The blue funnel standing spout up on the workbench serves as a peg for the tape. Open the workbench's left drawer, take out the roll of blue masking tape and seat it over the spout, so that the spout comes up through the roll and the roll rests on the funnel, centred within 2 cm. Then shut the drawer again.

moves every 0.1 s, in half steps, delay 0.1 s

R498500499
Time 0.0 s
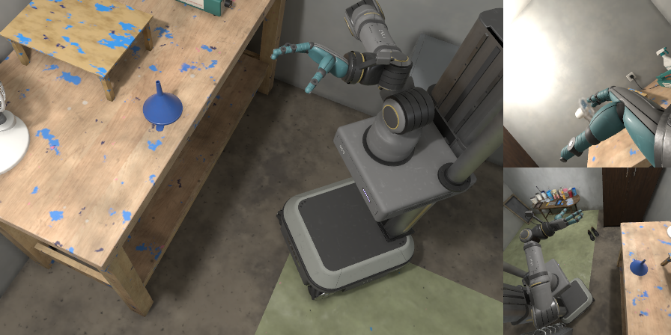C561 R532673399422497438439488578080t513490603i518589604m503590605e587713479

Rt506503501i500503499m500501500
Rt531522501i501508497m500508499
Rt549548489i503521488m500519496
Rt544570472i504527481m500530487
Rt512577460i504524481m500529483
Rt488557467i502514486m500516489
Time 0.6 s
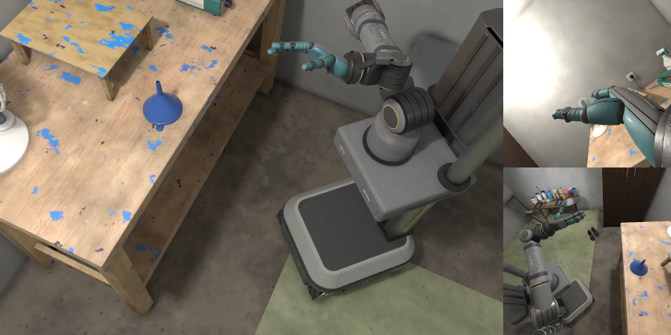C561 R532673399422497438439488578058t566542589i521612591m503613598e587713479

Rt483529484i501504496m500510492
Rt491508497i500499501m500503497
Rt497502500i499483510m501492505
Rt500499501i498464511m501470513
Rt501498502i498455503m501453508
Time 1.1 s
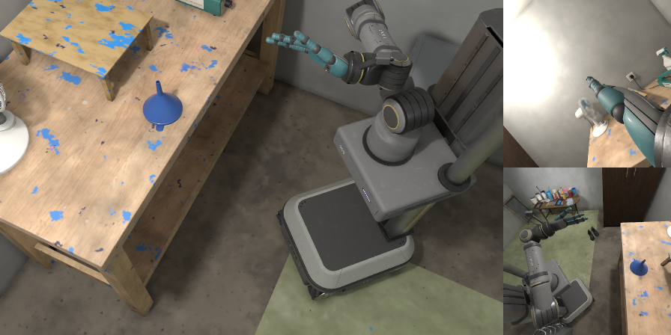C561 R532673399422497438439488578024t553583565i522615587m503625590e587713479

Rt503497502i498466495m500456499
Rt502498500m500472494
Rt501499500i500494496
Rm500496498
Ri500499499
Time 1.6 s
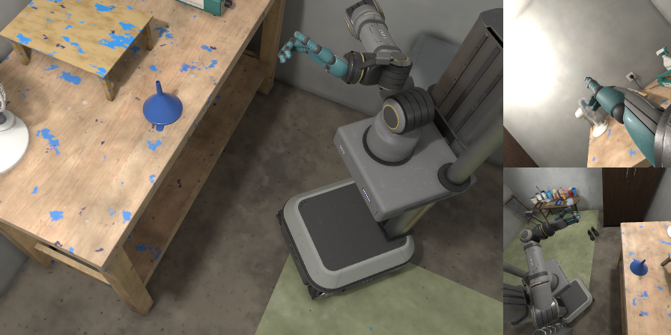C561 R532673399422497438439488578000t554581566i519568589m504572595e587713479

hold
R498498501502502499500
R493496502504504495500e517480499
R491494502507506491500e532464497
R489494503508510488500e546448492
R487492503510512486500e556438487
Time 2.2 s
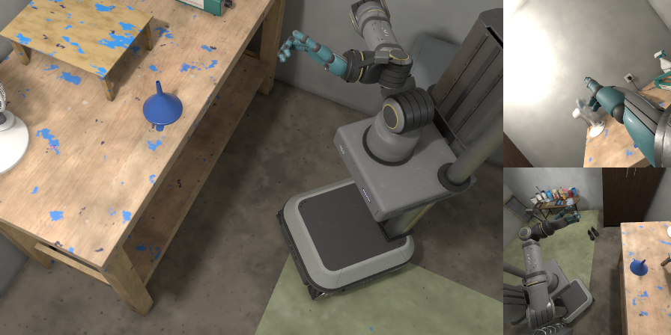C561 R531673399420501440440488579000t554581567i519567588m504571594e590710478

R485494502511516482500e565426475
R482496499510518478500e573420462
R479502494509520474500e575414446
R475508487508520471500e576414428
R472516482505522468500e570416412
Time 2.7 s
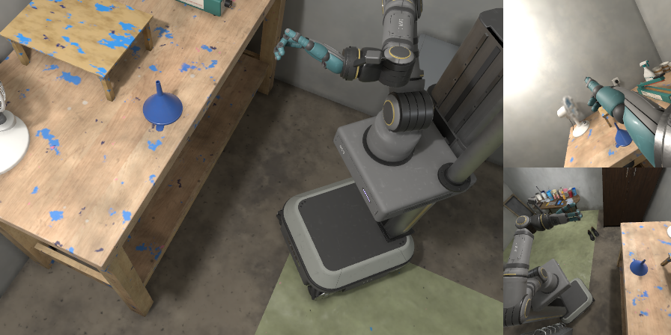C561 R527673400414519452449490586000t554581567i519567588m504571594e604694472

R465528476501524467500e559422394
R456540471499526466500e544430381
R447556468495526465500e526442370
R439570466491526466500e506456367
R434582469486526467500e487470370
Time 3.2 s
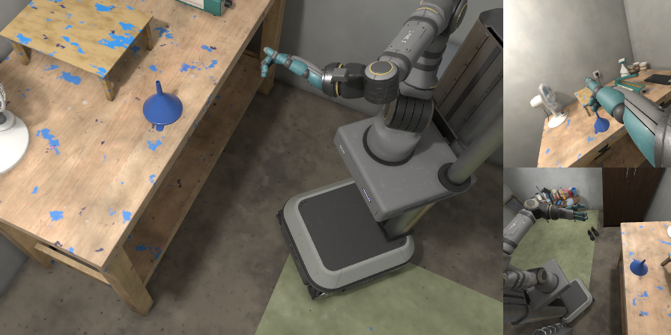C561 R518682394414541468466502594000t554581567i519567588m504571594e616677448

R428592474484526468500e468484377
R424598481481524470500
R425602487481524472500
R429598493480522476500
R438594499481520480500
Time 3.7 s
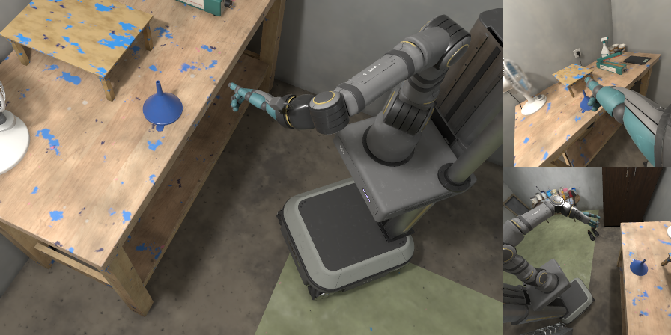C561 R502704389421557478488520597000t554581567i519567588m504571594e609674421

R446582506482518483500e446518454
R456570508485514487500
R467552507488510490500
R480532505493506494500
R491516502
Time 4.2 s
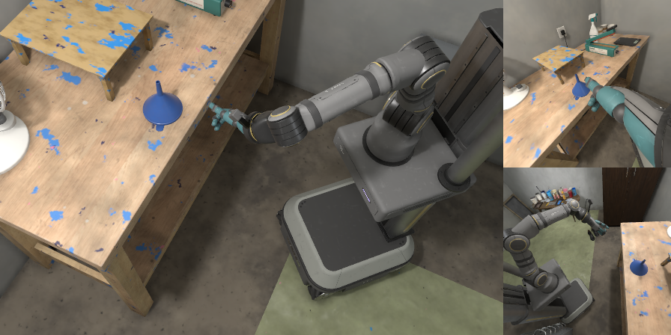C561 R491721390425563480503533594000t554581567i519567588m504571594e597678409

hold
hold
hold
R496508507494500498500
R490522514486498498500
R483544522472498496500
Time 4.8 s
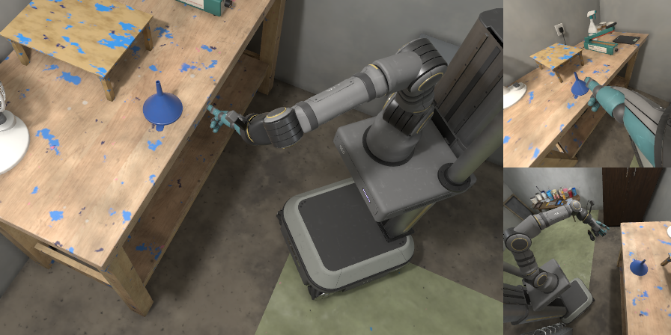C561 R491722390426564480503534594000t554581567i519567588m504571594e597678409

R479568529461500497500
R473594536447504496500
R470616541438510499500
R469630543432520504500
R472636542433528508500
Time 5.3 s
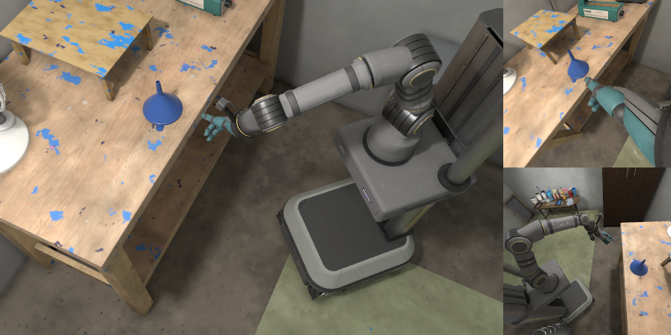C561 R486738396426556461506562579000t554581567i519567588m504571594e594678413

R472638540438536514500
R474642541443542519500
R477642539450550523500
R478644542459556528500e413560498
R480642542468558533500e407578491
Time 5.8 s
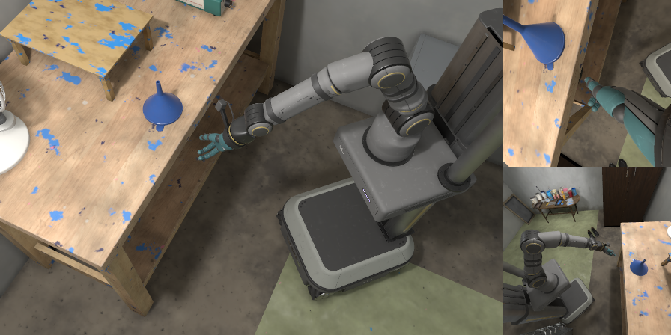C561 R479768405411527464512591539000t554581567i519567588m504571594e580684415

R481642547478562535500e405598482
R482636549485562537500
R482630549494562538500
R486612544499554535500
R489594539502544530500
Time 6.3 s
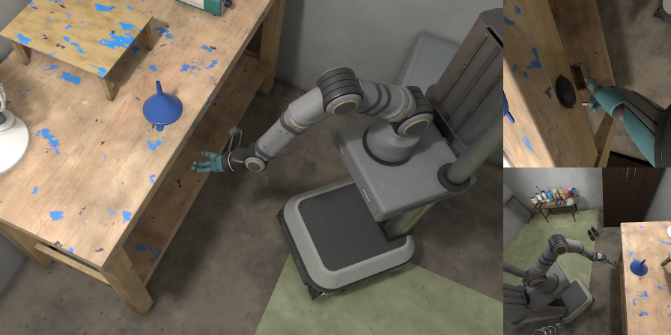C561 R474800418401494512497598520000t554581567i519567588m504571594e558713408

R494566529502532523500
R497546520502522515500
R499524510502512509500
R499510504
hold
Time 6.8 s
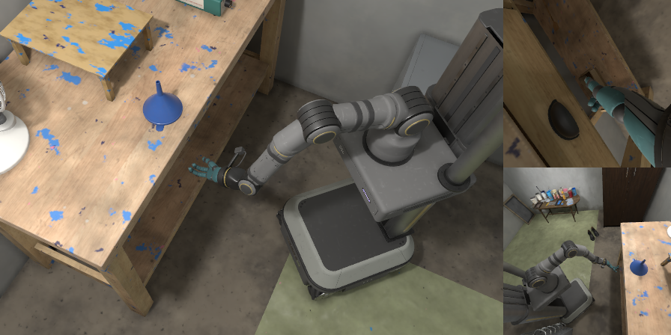C561 R473812424407480531487596523000t554581567i519567588m504571594e554727406

hold
hold
R486498506
R468496512
R446494522
R432492527
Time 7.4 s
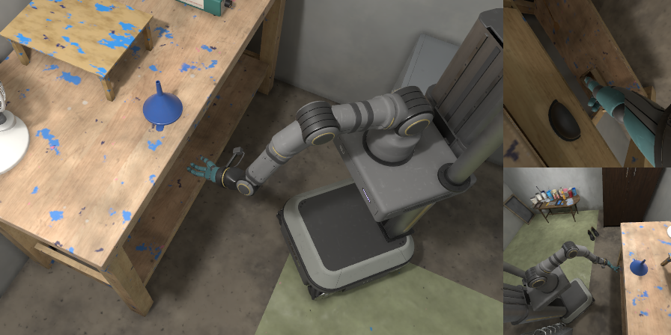C561 R470812425407480531487596523000t554581567i519567588m504571594e553728406

R437488526
R453486518
R476478510
R491474504
R499468502e506472493
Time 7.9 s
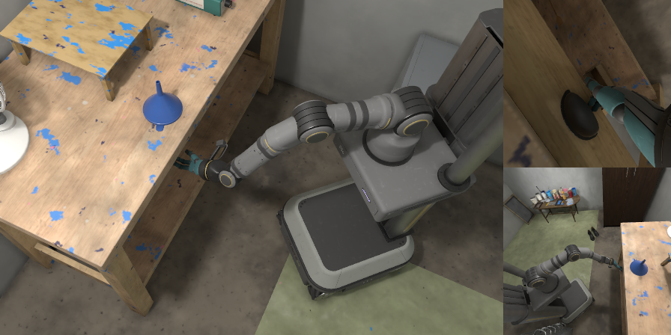C561 R459809430407480531487596523000t554581567i519567588m504571594e552732410

R507468498
R524476490
R546486478501502498500
R579494462503506497500
R615498445504508493500i500493497
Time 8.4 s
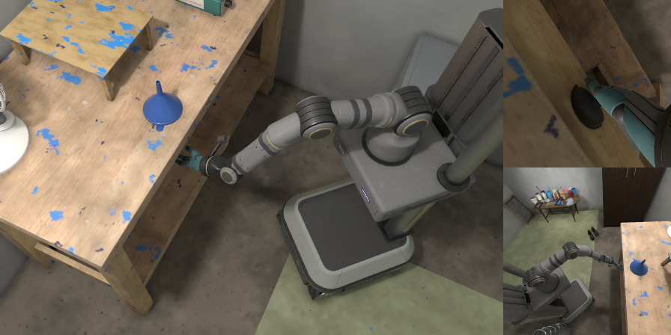C561 R461804429407479531486596524000t554581567i519574591m504571594e554724407

R634500436505508491500
R637500435505508491500i500491496
R634500436507510491500i500490496
R634500436507510491500i500489495
R636498436507510490500i500489495
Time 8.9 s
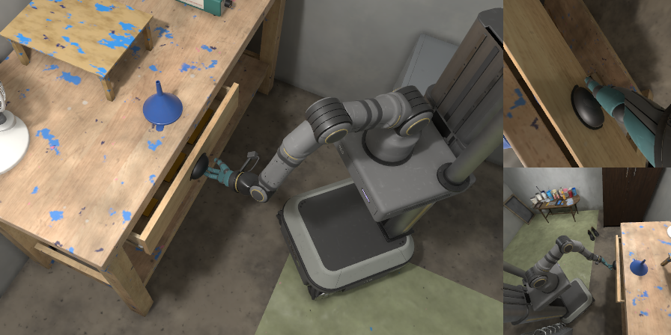C561 R484804418408480535490595528000t554581567i519573590m504571594e559717400

R636498436505508489500i500489494
R636498436505510491500
R636498436505510491500i501490495
R636498436507510491500
R634498436507510490500i501490496
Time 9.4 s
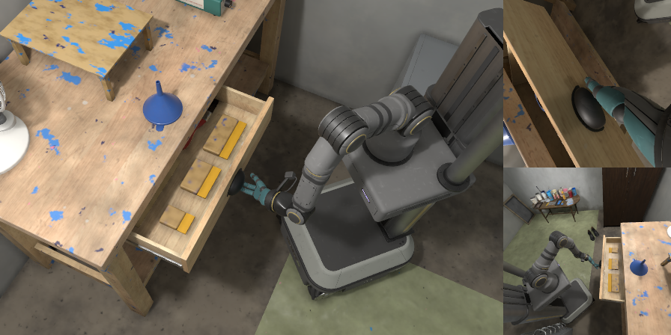C561 R511805405410482539495594533000t554581567i519569587m504571594e566713391

R632498437507510490500
R627496440505508491500
R612496448502506492500
R593496458
R569496469502504494500
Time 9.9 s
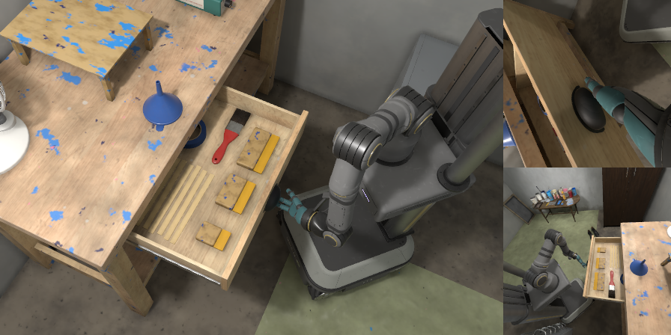C561 R537805393411483542500593537000t554581567i520568587m504571594e573714382

R550498479i500492497
R529502487
R512510495i500492498
R504524499
R504536499i500495498
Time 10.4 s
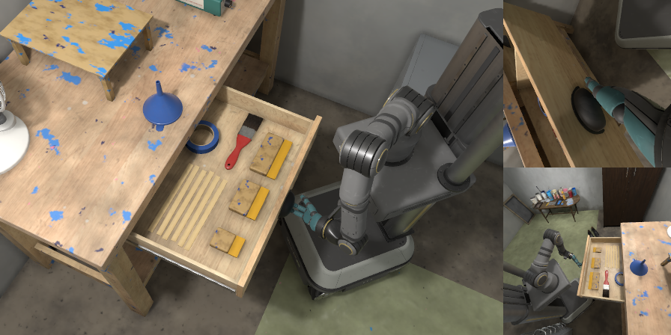C561 R545806389411483543501592538000t554581567i520565587m504571594e575716379

R507538496
R512532493i500501499
R529514487i500503500
R540500482i500506502
R547490480i500506502
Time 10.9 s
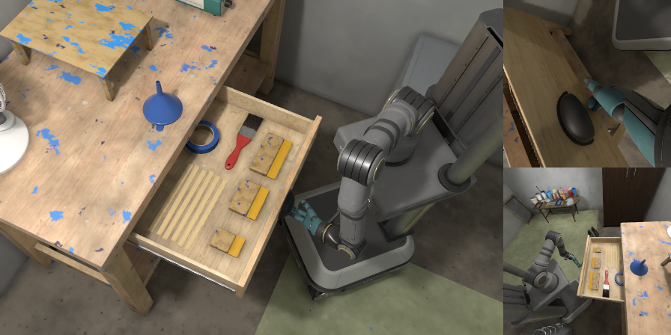C561 R547812388411485543503592538000t554581567i520561586m504571594e575722376

R543490481i500504502
R526492489
R512496495
hold
hold
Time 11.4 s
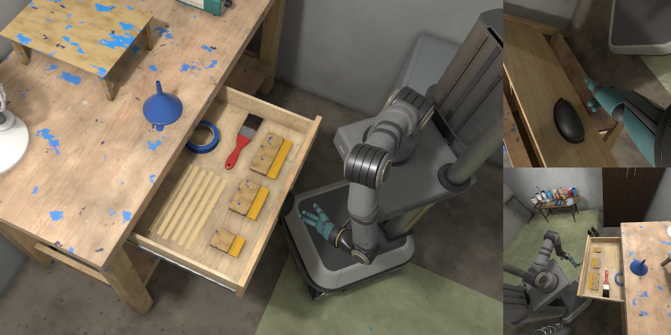C561 R555811384411485543503592538000t554581567i520567588m504571594e578721374

R499500502
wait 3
R497498503
hold
hold
R499500502
hold
hold
Rt502498502i500501502
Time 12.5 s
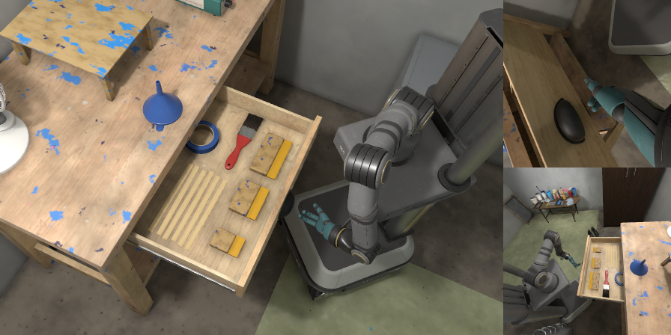C561 R555811385411485543503592538000t554581567i520567588m504571594e578721374

Rt510481513i499505510m500503503
Rt505455528i499513515m500507506
Rt481431536i498516514m500512509
Rt452425525i499513507m499516508
Rt458449513i499506502
Rt469471500i500504499m500507502
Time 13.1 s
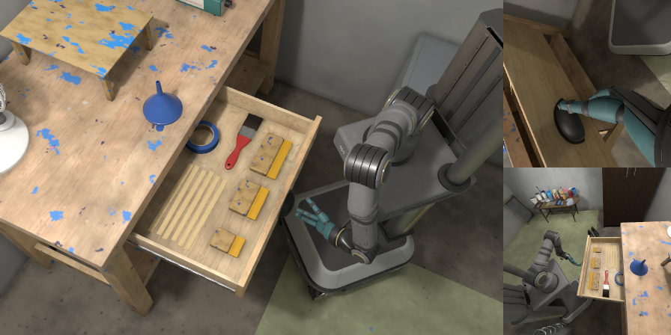C561 R555811385411485543503592538052t545519604i518585605m504583603e578721374

Rt488488497
Rt493494498m500500501
hold
R502492501501500498500t498508501i500496500m500493500
R506480502504498493500t499515501i500490500m500488500
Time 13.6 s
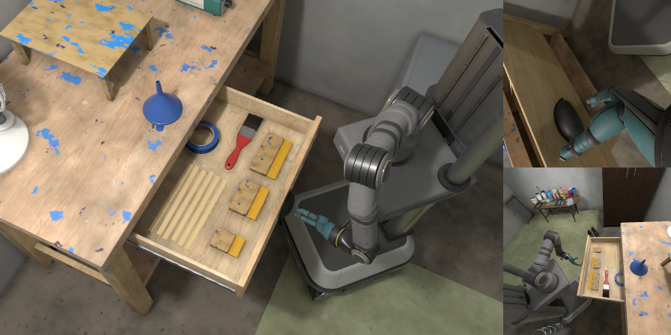C561 R555811385411485543503592538080t514490603i518586605m503590605e578721374

R516458502511494482500t500515501i500491500m500488500
R525432501519490470500t500512500m500488500
R535408501525488461500t500511500i500493499m500488500
R541388501529486454500t500506500i500490500m500488500
R538384504532484451500t500505500i500490500m500495500
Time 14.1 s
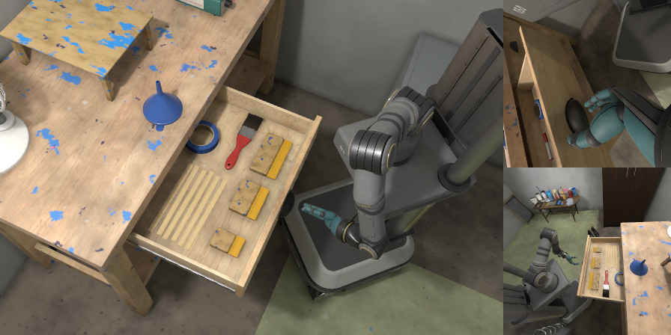C561 R559800384407496538516587547053t513508605i518575606m504573605e579710379

R528388510535484450500t500504500i500496500m500495500
R504406522534486453500t500500499m500499500
R475430539531486457500t500507499i500496499m500496499
R440458558528488460500t500501500i500498500m500499500
R413484573525490463500t500505500i500496500m500498500
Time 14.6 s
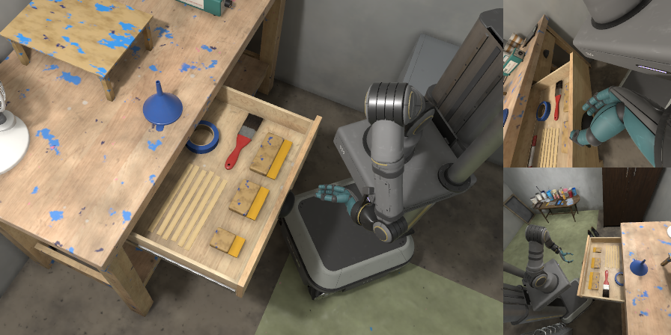C561 R562778388407525528538559571037t513515604i518564605m504565605e584687399

R398500583524490467500t500499500i500501500m500500501
R394510589521490469500t500499500
R398516590519490470500i500501500e471502550
R404524589518490474500
R410534591515492477500
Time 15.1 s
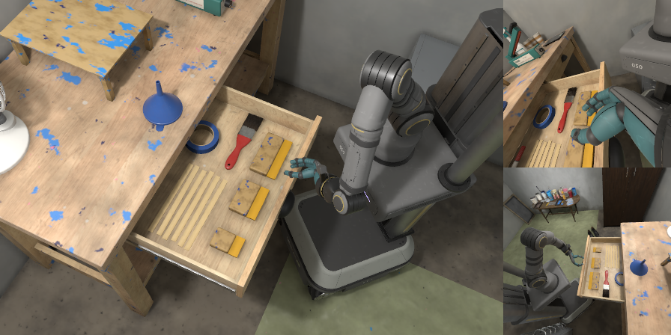C561 R540779407414544527544535582036t513515604i518564605m504564606e579686411

R418542591514492481500
R422544592511494482500
R425546591511494482500
R425546591511494482500
R425548591511494482500
